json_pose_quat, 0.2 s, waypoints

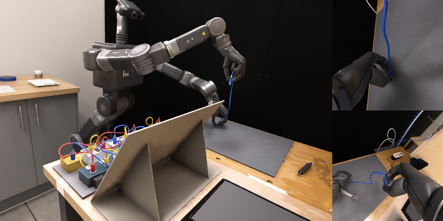R 659 -50 1177, -6 16 -98, 95 31 0, 7, tips 15 35 124, 24 57 125, 7 56 125, -10 43 56, -22 42 51. L 592 146 885, -20 22 -96, -91 -40 10, 17, tips 15 -31 124, 23 -64 125, 7 -61 125, -10 -40 66, -22 -39 59. Base. Camera 818 -949 1292, -43 84 -32, 87 48 8
{"right": {"position": [0.659, -0.050, 1.177], "rotation": [0.071, -0.584, -0.807, -0.049], "gripper": 0.007, "thumb": [0.015, 0.035, 0.124], "index": [0.024, 0.057, 0.125], "middle": [0.007, 0.056, 0.125], "ring": [-0.010, 0.043, 0.056], "little": [-0.022, 0.042, 0.051]}, "left": {"position": [0.592, 0.146, 0.885], "rotation": [0.036, -0.824, 0.547, 0.145], "gripper": 0.017, "thumb": [0.015, -0.031, 0.124], "index": [0.023, -0.064, 0.125], "middle": [0.007, -0.061, 0.125], "ring": [-0.010, -0.040, 0.066], "little": [-0.022, -0.039, 0.059]}, "base": [0.000, 0.000, 0.000]}

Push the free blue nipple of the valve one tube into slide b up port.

{"right": {"position": [0.659, -0.049, 1.177], "gripper": 0.000, "thumb": [0.016, 0.047, 0.120], "index": [0.022, 0.051, 0.123], "middle": [0.006, 0.050, 0.122], "ring": [-0.010, 0.042, 0.056], "little": [-0.021, 0.040, 0.052]}, "left": {"position": [0.591, 0.145, 0.885], "rotation": [0.036, -0.824, 0.547, 0.146], "gripper": 0.011, "thumb": [0.015, -0.034, 0.124], "index": [0.023, -0.060, 0.125], "middle": [0.007, -0.057, 0.125], "little": [-0.021, -0.040, 0.059]}}
